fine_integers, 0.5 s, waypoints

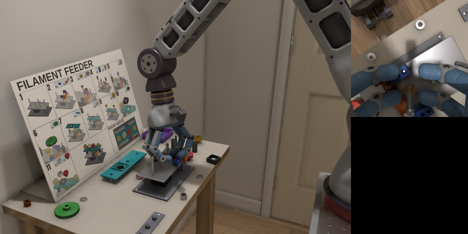R 744 72 64, -21 13 -97, 50 86 1, 21, tips 18 -19 130, 18 18 130, -18 18 131, -18 -18 131. Base. Camera 396 762 495, 41 -83 -37, -90 -44 -1
74381,7226,6427,-7520,-27976,-1060,2087,1842,-1872,13040,1842,1815,13039,-1842,1834,13073,-1842,-1817,13083,0,0,0

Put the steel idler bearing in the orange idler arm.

74261,7449,11862,-8227,-27814,-919,3764,1842,-2836,13037,1842,2835,13040,-1842,2859,13074,-1842,-2835,13087,4,-2,1
